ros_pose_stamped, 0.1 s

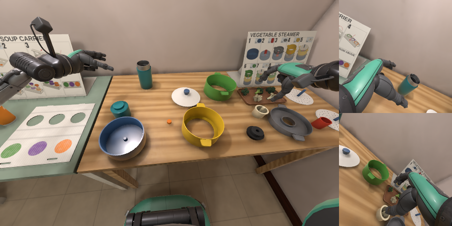R 484 -414 186, 29 -12 -95, 96 3 29, 76, tips 15 1 124, 24 90 126, 6 94 125, -10 40 66, -21 39 60. L 655 216 216, 44 -77 -46, -87 -50 0, 96, tips 15 12 123, 24 -105 124, 6 -106 125, -10 -40 66, -21 -39 60. Base. Head -5 39. Camera 169 -7 449, 64 -6 -77, -8 -100 2
right_pose: {position: {x: 0.4839, y: -0.4141, z: 0.1863}, orientation: {x: 0.694, y: 0.702, z: 0.063, w: 0.147}}
right_gripper: {position: 0.0759}
right_thumb: {thumb_x: 0.0151, thumb_y: 0.0012, thumb_z: 0.1245}
right_index: {index_x: 0.0239, index_y: 0.0903, index_z: 0.1255}
right_middle: {middle_x: 0.0060, middle_y: 0.0938, middle_z: 0.1253}
right_ring: {ring_x: -0.0102, ring_y: 0.0403, ring_z: 0.0663}
right_little: {little_x: -0.0214, little_y: 0.0394, little_z: 0.0596}
left_pose: {position: {x: 0.6549, y: 0.2164, z: 0.2165}, orientation: {x: 0.740, y: -0.430, z: 0.448, w: 0.260}}
left_gripper: {position: 0.0960}
left_thumb: {thumb_x: 0.0150, thumb_y: 0.0123, thumb_z: 0.1230}
left_index: {index_x: 0.0240, index_y: -0.1054, index_z: 0.1243}
left_middle: {middle_x: 0.0059, middle_y: -0.1062, middle_z: 0.1253}
left_ring: {ring_x: -0.0099, ring_y: -0.0398, ring_z: 0.0661}
left_little: {little_x: -0.0212, little_y: -0.0393, little_z: 0.0597}
base: {forward: 0.0000, left: 0.0000, turn_left: 0.000}
head: {pan: -0.081, tilt: 0.680}

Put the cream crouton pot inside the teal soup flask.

right_pose: {position: {x: 0.4860, y: -0.4438, z: 0.1475}, orientation: {x: 0.696, y: 0.703, z: 0.047, w: 0.134}}
right_gripper: {position: 0.0552}
right_thumb: {thumb_x: 0.0151, thumb_y: 0.0135, thumb_z: 0.1244}
right_index: {index_x: 0.0239, index_y: 0.0792, index_z: 0.1256}
right_middle: {middle_x: 0.0060, middle_y: 0.0817, middle_z: 0.1253}
right_ring: {ring_x: -0.0102, ring_y: 0.0405, ring_z: 0.0662}
right_little: {little_x: -0.0211, little_y: 0.0395, little_z: 0.0597}
left_pose: {position: {x: 0.6876, y: 0.1911, z: 0.1916}, orientation: {x: 0.740, y: -0.429, z: 0.449, w: 0.257}}
left_thumb: {thumb_x: 0.0150, thumb_y: 0.0119, thumb_z: 0.1231}
left_index: {index_x: 0.0236, index_y: -0.1055, index_z: 0.1243}
left_middle: {middle_x: 0.0055, middle_y: -0.1062, middle_z: 0.1253}
left_ring: {ring_x: -0.0100, ring_y: -0.0400, ring_z: 0.0658}
left_little: {little_x: -0.0211, little_y: -0.0392, little_z: 0.0597}
base: {forward: -0.0001, left: 0.0000, turn_left: 0.000}
